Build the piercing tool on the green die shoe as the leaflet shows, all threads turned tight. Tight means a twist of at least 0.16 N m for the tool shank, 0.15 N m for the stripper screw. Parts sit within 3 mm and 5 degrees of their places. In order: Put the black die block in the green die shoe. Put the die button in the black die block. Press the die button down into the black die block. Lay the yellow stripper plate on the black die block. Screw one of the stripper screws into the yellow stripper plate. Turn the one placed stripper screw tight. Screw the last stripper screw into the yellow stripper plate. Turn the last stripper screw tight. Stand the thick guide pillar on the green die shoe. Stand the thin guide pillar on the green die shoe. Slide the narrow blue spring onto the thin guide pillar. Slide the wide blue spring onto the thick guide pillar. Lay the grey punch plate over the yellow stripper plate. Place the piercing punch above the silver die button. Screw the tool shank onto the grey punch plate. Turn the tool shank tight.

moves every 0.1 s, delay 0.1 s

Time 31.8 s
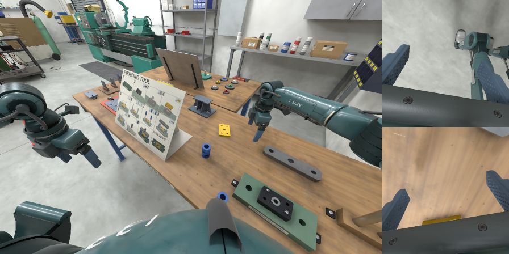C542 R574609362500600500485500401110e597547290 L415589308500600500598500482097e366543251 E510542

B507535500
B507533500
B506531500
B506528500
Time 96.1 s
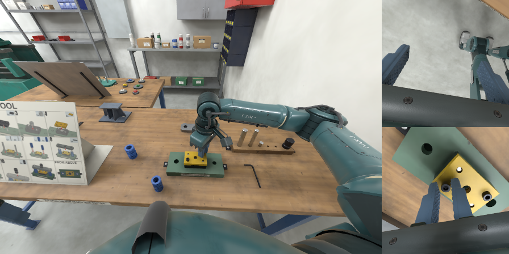C541 R511603326499600500446500416018e586556316 L391589269500600500598500522097e369543197 E487541

R499500500500444500500
R500500500500444500500
R500500500500444500500
R500499500500444500500
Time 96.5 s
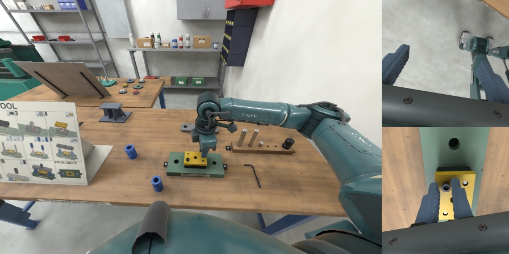C541 R511603326500600500526500403018e586554316 L391589269500600500598500522097e369543197 E487541

R500499500500444500500
R500500500500445500500
R500500500500445500500
R500500500500444500500
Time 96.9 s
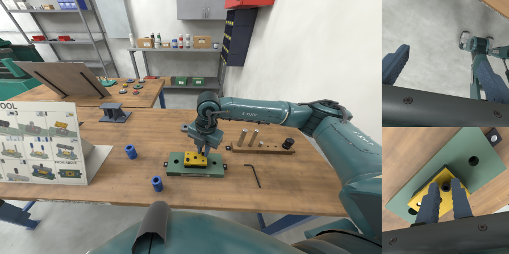C541 R511603326500600500589500455018e586553316 L391589269500600500598500522097e369543197 E487541

R500499500500444500500
R500499500500444500500
R500500500500444500500e501493501
R500500500500445500500
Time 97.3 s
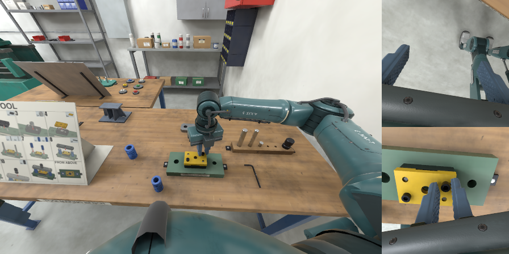C541 R511603326500600500593500536018e586552317 L391589269500600500598500522097e369543197 E487541

R500499500500445500500
R500500500500448500482
R500500500500466500500
R501500501500487500500
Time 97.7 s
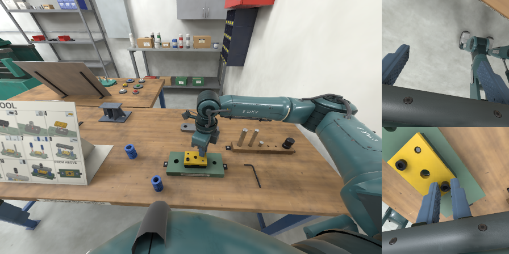C541 R511602326500600500538500592013e586549317 L391589269500600500598500522097e369543197 E487541

hold
hold
R501500501500524500500
R501500501500547500500
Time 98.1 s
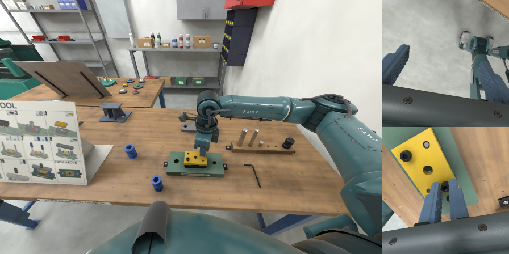C541 R511602326500600500527500596012e586549317 L391589269500600500598500522097e369543197 E487541

R501500501500556500500
R501500501500557500500
R500500500500557499500
R500500500500556499500
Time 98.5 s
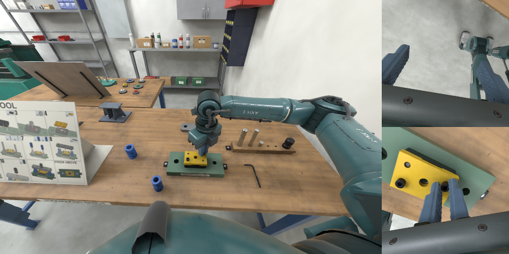C541 R511602326499600500586501552012e586550317 L391589269500600500598500522097e369543197 E487541

R500500500500556500500
R500500500500556500500e502502499
R500500500500556500500
R500501500500556500500
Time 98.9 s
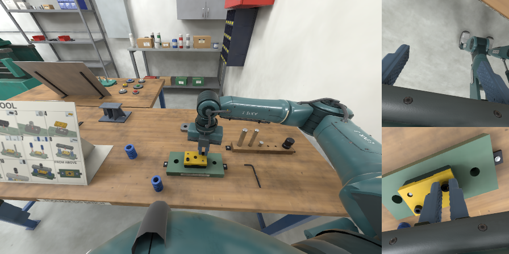C541 R511603326500600500596500471012e586552317 L391589269500600500598500522097e369543197 E487541

R500501500500556500500
R499501500500555500500
R499501501500556500500
R499501501500556500500e500501500
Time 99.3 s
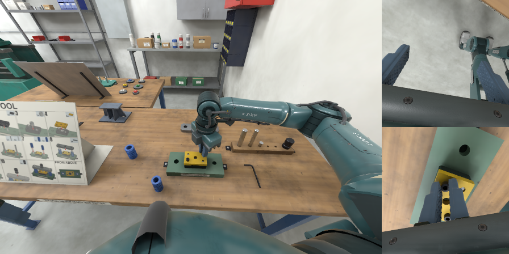C541 R511603326500600500542500409012e586554316 L391589269500600500598500522097e369543197 E487541

R499501501500556500500
R499501501500556500500
R499501501500555501500
R499501501500555501500
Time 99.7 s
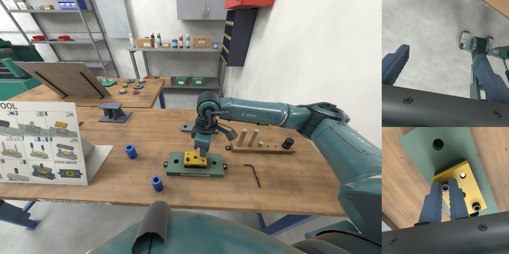C541 R511603326500600500461500408012e586555316 L391589269500600500598500522097e369543197 E487541

R499501501500556500500
R500501502500556500500
R500501502500556500500
R500501502500556500500
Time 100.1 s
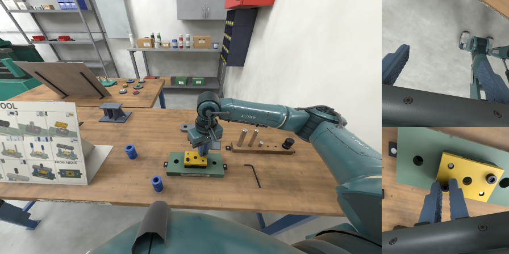C541 R511603326500600500406500467012e586557316 L391589269500600500598500522097e369543197 E487541

R500501502500556500500
R500501502501556500500
R500501502501556500500
R501501502500556500500e499502500
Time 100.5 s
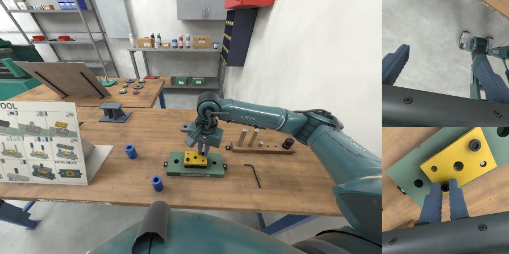C541 R511603326499600500412499548012e585560315 L391589269500600500598500522097e369543197 E487541

R501501502500556500500
R501501501500552499504
R501501501500533499500
R501501501500509500510
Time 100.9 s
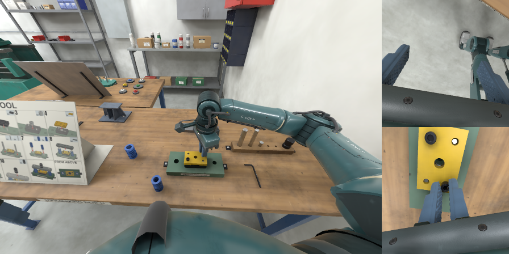C541 R511602326500600500475500597012e585561315 L391589269500600500598500522097e369543197 E487541

R501501501500480500506
R501501501500456500500
R501501501500446500500
R500500500501444500500
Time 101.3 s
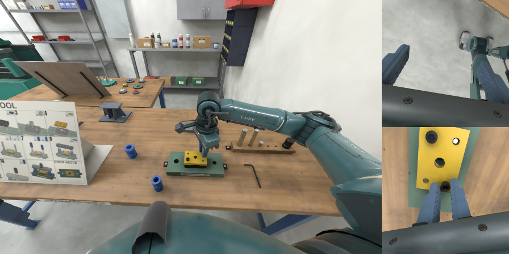C541 R511603326500600500455500589018e585561315 L391589269500600500598500522097e369543197 E487541

R500500500501444500500
R500499500500444500500
R500500500500444500500
R500500500500444500500
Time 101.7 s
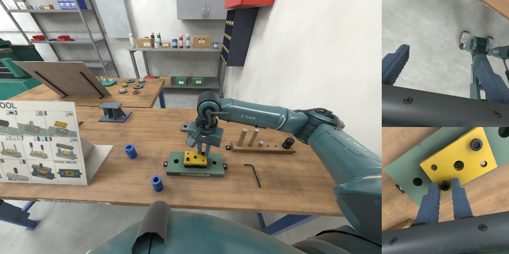C541 R511602326500600500403500526018e585559316 L391589269500600500598500522097e369543197 E487541

R500500500500444500500
R500500500500444500500e501492501
R500500500500445500500
R500500500500445501500
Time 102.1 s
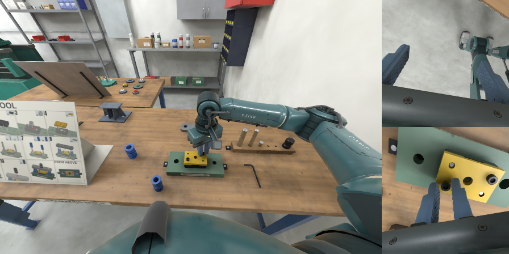C541 R511603326500600500416500445018e586557316 L391589269500600500598500522097e369543197 E487541

R500500500500444501500
R500500500501444500500
R500500500501444500500
R499500500500444500500
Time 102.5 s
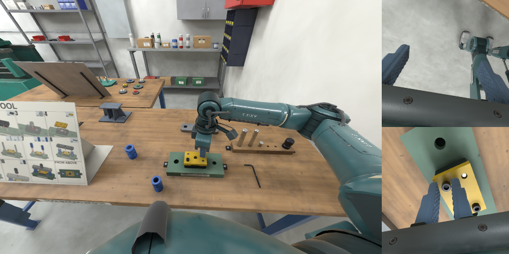C541 R511603326500600500484500401018e586555316 L391589269500600500598500522097e369543197 E487541

R500500500500445500500
R500500500500444500500
R500500500500444500500
R500500500500444500500
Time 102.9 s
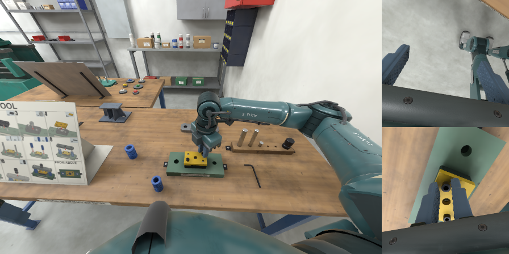C541 R511603326500600500563500422018e586553316 L391589269500600500598500522097e369543197 E487541

R500500500500444500500
R500500500500444500500
R500500500500445500500e501493501
R500500500500445500500
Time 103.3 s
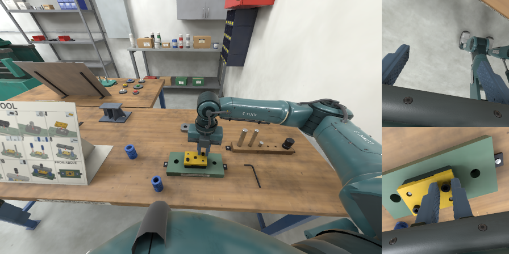C541 R511603326500600500600500495018e586552317 L391589269500600500598500522097e369543197 E487541

R500500500500444500500
R500499500500444500500
R500500500501444500500
R500500500500448500482
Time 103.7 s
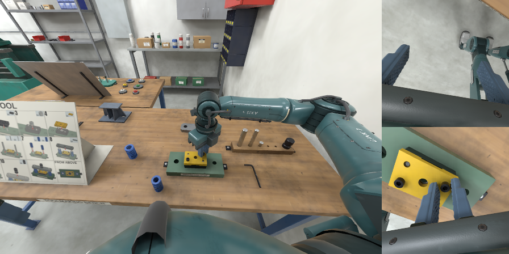C541 R511603326500600500571500571018e586550317 L391589269500600500598500522097e369543197 E487541

R500500500500467500500
R500500500500487500500
hold
hold
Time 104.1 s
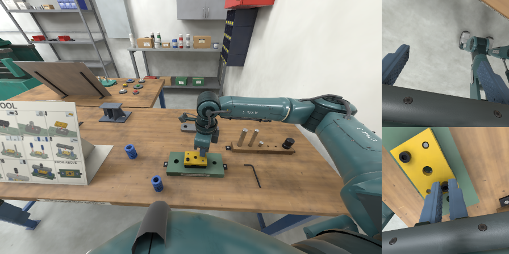C541 R511603326500600500527500596011e586549317 L391589269500600500598500522097e369543197 E487541

R500500501500524500500
R501500501500547500500
R501500501500555500500
R500500501500556500500
